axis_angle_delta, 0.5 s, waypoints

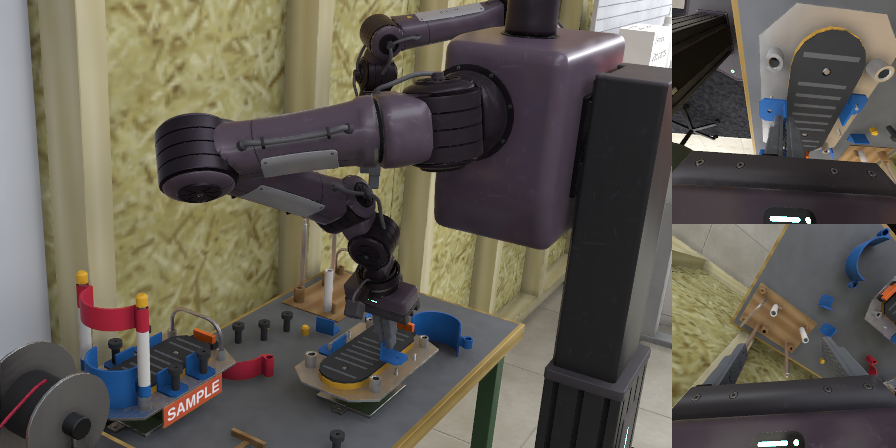R 467 -270 280, 0 -1 -100, -65 76 -1, 95. L 224 60 121, 1 -34 -94, 100 0 0, 2. Base. Camera -336 1147 760, 49 -80 -34, -84 -54 5

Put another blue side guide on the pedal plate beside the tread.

right position: 0.0 0.0 0.0
left position: -0.1 0.1 -0.2; rotation: -0.03 0.27 -0.96 0.5; gripper: 0.0
base: 0.0 0.0 0.0
